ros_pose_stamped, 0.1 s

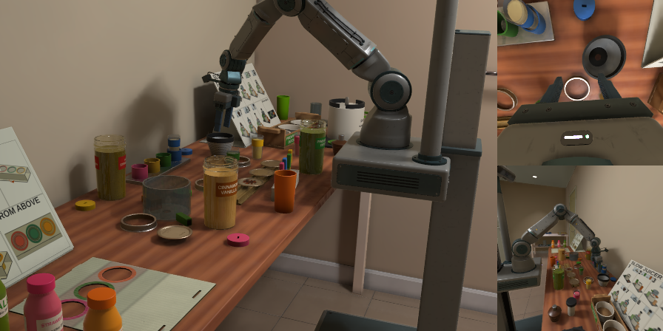R 615 -106 122, 16 -1 -99, -4 -100 0, 68. Base. Camera -125 1772 569, 31 -91 -28, -94 -33 3
pose: {position: {x: 0.6155, y: -0.1058, z: 0.1219}, orientation: {x: 0.997, y: -0.018, z: 0.078, w: 0.003}}
gripper: {position: 0.0684}
base: {forward: 0.0000, left: 0.0000, turn_left: 0.000}

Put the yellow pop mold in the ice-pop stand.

pose: {position: {x: 0.5746, y: -0.1370, z: 0.1199}, orientation: {x: 0.999, y: -0.018, z: 0.045, w: 0.000}}
base: {forward: -0.0001, left: 0.0000, turn_left: 0.000}
